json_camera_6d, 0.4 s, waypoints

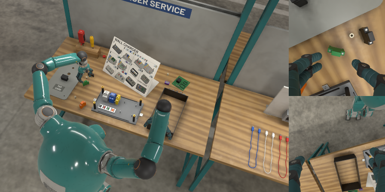R 73 185 1501, -8 57 81, -84 -48 26, 126, tips 0 -75 146, 12 74 147, -12 74 147. L -436 -134 2080, -7 57 82, 74 -52 43, 60, tips 0 39 145, 12 -38 147, -12 -38 146. Base. Camera 1737, 8 -58 -81
{"right": {"position": [0.073, 0.185, 1.501], "rotation": [-0.539, 0.663, -0.519, -0.839, -0.479, 0.259], "gripper": 0.126, "thumb": [0.000, -0.075, 0.146], "index": [0.012, 0.074, 0.147], "middle": [-0.012, 0.074, 0.147]}, "left": {"position": [-0.436, -0.134, 2.080], "rotation": [-0.674, -0.631, 0.384, 0.735, -0.525, 0.429], "gripper": 0.060, "thumb": [0.000, 0.039, 0.145], "index": [0.012, -0.038, 0.147], "middle": [-0.012, -0.038, 0.146]}, "base": [0.000, 0.000, 0.000]}

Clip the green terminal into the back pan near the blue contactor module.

{"right": {"position": [0.073, 0.185, 1.501], "rotation": [-0.539, 0.663, -0.519, -0.839, -0.479, 0.259], "gripper": 0.126, "thumb": [0.000, -0.075, 0.146], "index": [0.012, 0.074, 0.147], "middle": [-0.012, 0.074, 0.147]}, "left": {"position": [-0.442, -0.099, 2.124], "rotation": [-0.663, -0.638, 0.391, 0.745, -0.513, 0.427], "gripper": 0.060, "thumb": [0.000, 0.040, 0.145], "index": [0.012, -0.038, 0.147], "middle": [-0.012, -0.038, 0.146]}, "base": [0.000, 0.000, 0.000]}
